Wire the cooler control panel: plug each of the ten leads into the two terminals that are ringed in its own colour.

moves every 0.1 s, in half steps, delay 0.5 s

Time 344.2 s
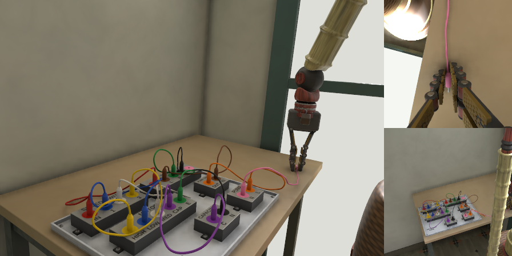C512 R590572466500600500404500529009e615413418

R480382492490472502500
R461386489484460501500
R444402487478448500500
R432428483476442499500
R427452480475440496500
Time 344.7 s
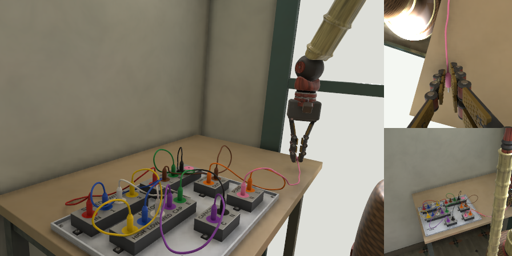C512 R589562465500600497402500522009e617410412

R423472478477438492500
R422484477477438492500
R421492475479438489500
R420494476481438488500
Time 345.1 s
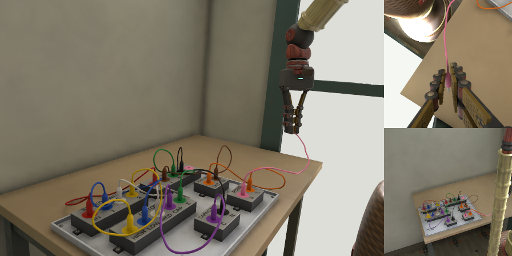C512 R580539462502599486401500489009e620405403

R420496476483438485500
R420498476484438483500
R418498476487438482500
R418496476490438481500
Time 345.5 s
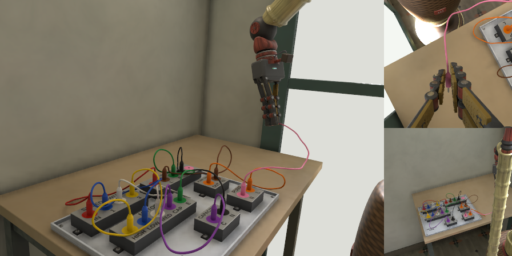C512 R563535458518595473416501445009e608409409

R419498474493438478500
R421502475496440478500
R424508476499440479500
R429514477501442480500
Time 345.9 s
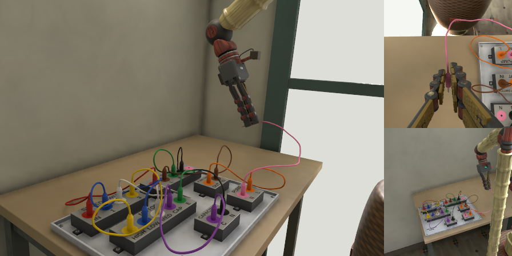C512 R544534453542587476451500413009e588418413

R436524476503444481500
R440536476505448482500
R450552479506452485500
R462564482506456488500
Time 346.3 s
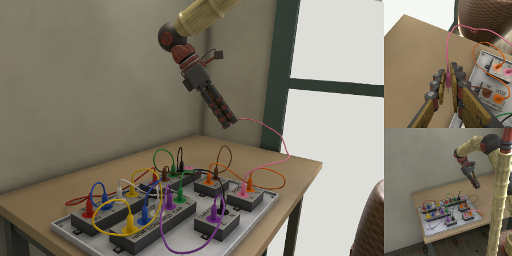C512 R526535448563578496494500400009e568430409

R475562487505466491500
R486550493503478495500
R496528498503490499500
R503508499502496501500
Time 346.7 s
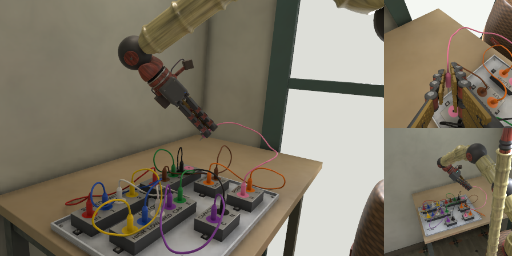C512 R511542442569567525534500406009e553442399

hold
hold
hold
hold
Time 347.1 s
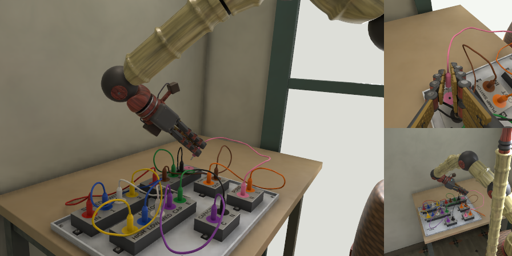C512 R506555440567562542554499416009e545451392

hold
R504494500
hold
hold
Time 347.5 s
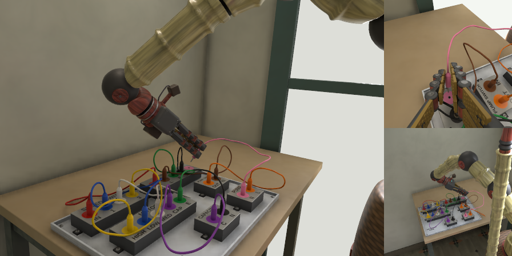C512 R506555440566562543555500416009e545451392

hold
hold
R499512497
R497524494
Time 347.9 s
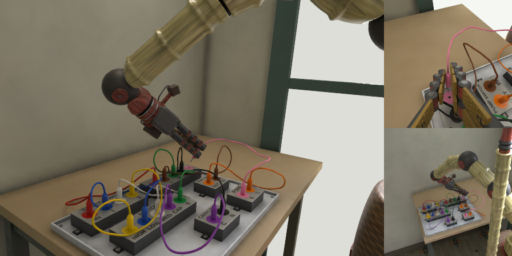C512 R506555440566562543555500416009e545451392

R498526495
R499518497
hold
hold
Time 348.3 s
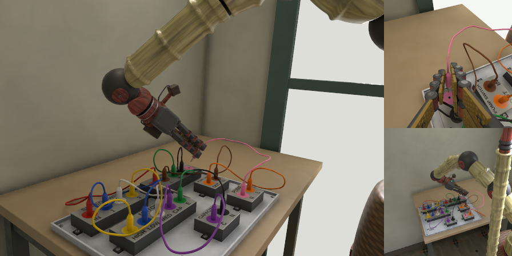C512 R506555440566562543555500416009e545451392

hold
hold
hold
R499502497499500502500
